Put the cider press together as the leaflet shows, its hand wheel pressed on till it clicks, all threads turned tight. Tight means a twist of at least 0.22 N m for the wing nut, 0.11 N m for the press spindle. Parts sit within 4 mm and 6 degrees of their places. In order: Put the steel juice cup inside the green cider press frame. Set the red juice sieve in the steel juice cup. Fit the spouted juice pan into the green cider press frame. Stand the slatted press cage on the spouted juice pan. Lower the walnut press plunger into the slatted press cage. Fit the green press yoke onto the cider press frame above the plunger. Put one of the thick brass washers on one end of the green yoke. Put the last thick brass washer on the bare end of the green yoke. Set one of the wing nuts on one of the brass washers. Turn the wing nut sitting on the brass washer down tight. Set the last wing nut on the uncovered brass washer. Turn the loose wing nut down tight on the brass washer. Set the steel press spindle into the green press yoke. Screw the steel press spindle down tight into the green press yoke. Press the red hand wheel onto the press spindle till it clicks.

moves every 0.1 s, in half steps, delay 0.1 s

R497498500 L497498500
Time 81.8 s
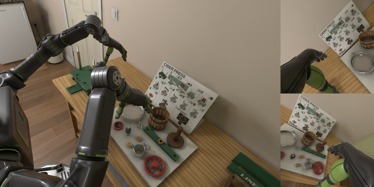C542 R504621354499600500586501550096t515488623i521606624m504606625r487607622l472604602e475611276 L478624445500600499414500449096t515512623i521394624m504394625r487393622l472396602e394616453

R497492500 L497492500
R497480500e501482501 L497480500e501484499
R497464500e500466500 L497464500e500466500
R497450500e500456503 L497450500e501454499
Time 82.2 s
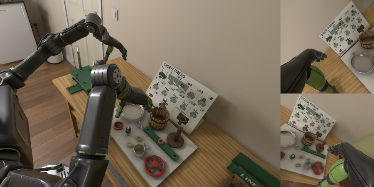C542 R504618354499600499586501550096t515488623i521606624m504606625r487607622l472604602e475609276 L478621445500600499414500449096t515512623i521394624m504394625r487393622l472396602e395615453

R497446500e500454506 L497446500e502454496
R497450500e500456503 L499450499e503456497
R497454500e501456501 L497454500e501458499
R497456500e500458500 L497458500e500460500
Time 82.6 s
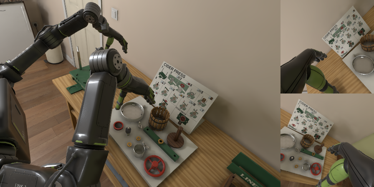C542 R504608354499600499586501550096t515488623i521606624m504606625r487607622l472604602e474599277 L478611445500600499414500449096t515512623i521394624m504394625r487393622l472396602e395604452

R497458500e500460500 L497458500e500460500
R497466500e501464499 L496466498e500464503
R497480500e503476497 L496480498e500476506
hold
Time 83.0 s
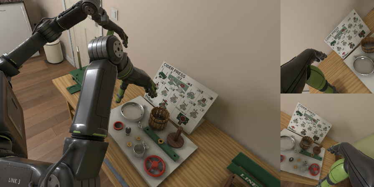C542 R504600354499600500586501550096t515488623i521606624m504606625r487607622l472604602e474590277 L478603445500600500414500449096t515512623i521394624m504394625r487393622l472396602e395596452

hold
hold
hold
hold
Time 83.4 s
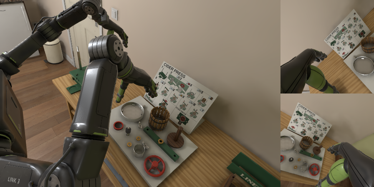C542 R505600354499600499586501550096t515488623i521606624m504606625r487607622l472604602e475589276 L478603445500600499414500449096t515512623i521394624m504394625r487393622l472396602e394595453

B502496499
B508487497
B515475494
B522465492
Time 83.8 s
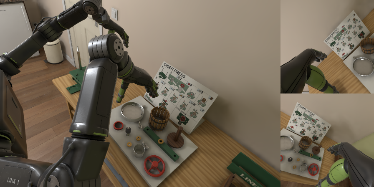C542 R506599352500600499587500550096t515488623i521606624m504606625r487607622l472604602e477589275 L481603443501600499414500449096t515512623i521394624m504394625r487393622l472396602e397595451

B527456490
B531450488
B532447488
B532447488
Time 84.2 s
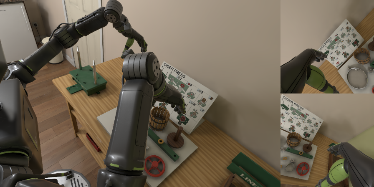C542 R526600338499600500588501547096t515488623i521606624m504606625r487607622l472604602e493590261 L503603430500600499412500452096t515512623i521394624m504394625r487393622l472396602e419595440

B530450488
B527456489
R493496501 B522465492
B516475494
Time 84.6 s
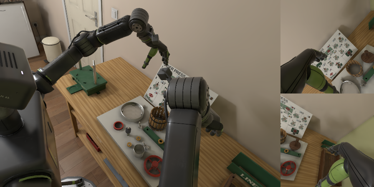C542 R550600318499600500590501544096t515488623i521606624m504606625r487607622l472604602e512589245 L530603411500600500411500455096t515512623i521394624m504394625r487393622l472396602e444595427

B508486497
hold
hold
hold
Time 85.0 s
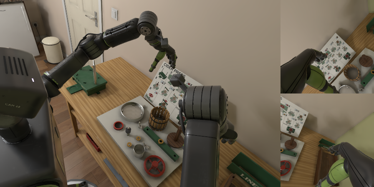C542 R554600315499600500590501543096t515488623i521606624m504606625r487607622l472604602e518589240 L535603408500600500410500456096t515512623i521394624m504394625r487393622l472396602e452595423

hold
hold
hold
hold
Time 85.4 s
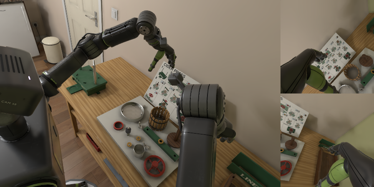C542 R554600315499600500590501543096t515488623i521606624m504606625r487607622l472604602e518589240 L535603408500600499410500456096t515512623i521394624m504394625r487393622l472396602e452595422

hold
hold
hold
hold
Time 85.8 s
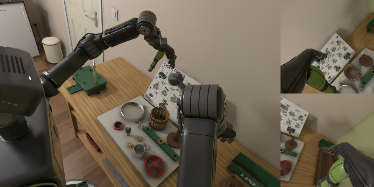C542 R554600315499600500590501543096t515488623i521606624m504606625r487607622l472604602e518589240 L535603408500600499410500456096t515512623i521394624m504394625r487393622l472396602e452595422

Li501500500r500508501l500501501
Li502500500m501500500r500538496l502520507
Li502500500m502500500r502562471l505552498
Lr502552451l507562471
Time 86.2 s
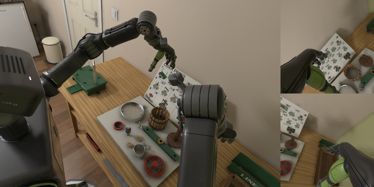C542 R554600315499600500590501543096t515488623i521606624m504606625r487607622l472604602e518589240 L535603408500600499410500456096t515512623i522395624m505394625r487421621l473410608e452595422

L497498500r503524452l505539452
R497498500 Ll502512463
Ll500499484
Ll501500497
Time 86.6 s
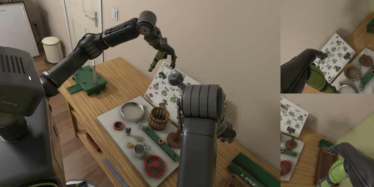C542 R554600315499600500590501543096t515488623i521606624m504606625r487607622l472604602e518589240 L535603408500600499410500456096t515512623i523394624m506394625r490460567l479462563e452595422

L493512493500502500500t500489501i500515501m500512500r500500499l500499498
L490534480500504500500t500488501
L486562467500508500500t500487501m500512500
L484584455500514500500t500495500m500505500
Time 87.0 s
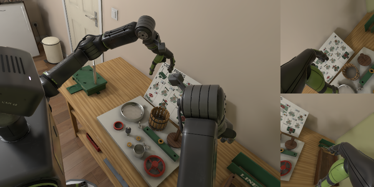C542 R554600315499600500590501543096t515488623i521606624m504606625r487607622l472604602e518589240 L534608405500600500409500458080t515501624i523409625m506405625r490460566l478461560e452597424

L480596448500518500500t500495500i500502500
L481600445500520500500t500485500i500508500m500507499r500500498l501500498e489550523
L481600445500520500500t500499500i501500500m500502500r499500500l501500500
L481600445499522501500r500500501
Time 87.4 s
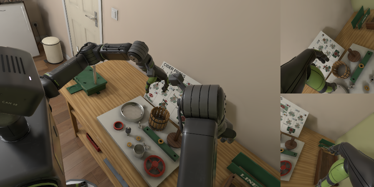C542 R554600315499600500590501543096t515488623i521606624m504606625r487607622l472604602e518589240 L531629393500600500405500470062t515490625i523414625m506412625r490460565l479461559e450608429

L483600445499522501500r500500501
L483600448500520500500
L483602445500520500500
L483600445500522500500
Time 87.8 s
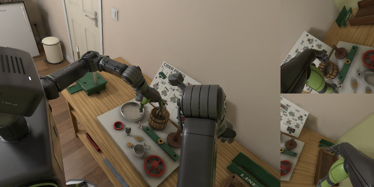C542 R554600315499600500590501543096t515488623i521606624m504606625r487607622l472604602e518589240 L527651382500600500401500486071t515496624i524410625m506410625r490460566l479461560e449619431

L485600444500522500500e507552493
L483600445500520500500e506546495
L483600445500520500500
L483600445500518500500
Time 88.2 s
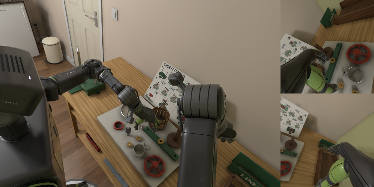C542 R554600315499600500590501543096t515488623i521606624m504606625r487607622l472604602e518589240 L524674370500600500400500502071t515496624i524410625m506410625r490460566l479461560e451630430

L486580451499514499500
L488566462499508499500
L493540477500504500500
L495516491500502500500
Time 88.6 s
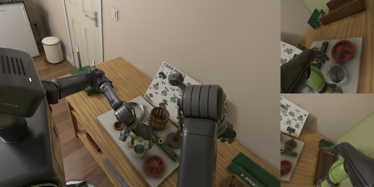C542 R554600315499600500590501543096t515488623i521606624m504606625r487607622l472604602e518590240 L522691360500600500401500511071t515496624i524410625m506410625r490460566l479461560e453641427

L497502500
hold
hold
hold
hold
